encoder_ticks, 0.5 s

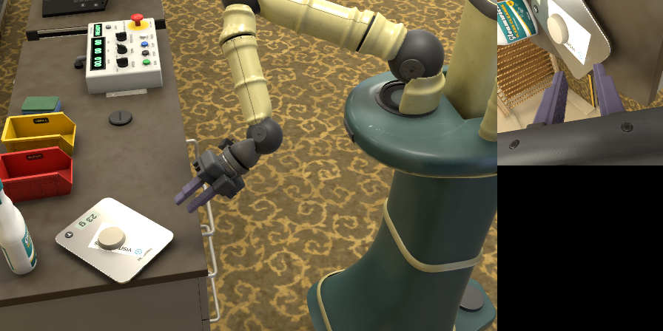R joints 31 73 54 131 21 -68 -148, 576 99 103, 78 11 -61, -61 -8 -79, 30. Torso joints 794. Camera 604 983 975, -14 -74 -66, -98 18 0
2399,2874,2660,3541,2285,1276,367,30,794

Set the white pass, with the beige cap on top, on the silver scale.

done
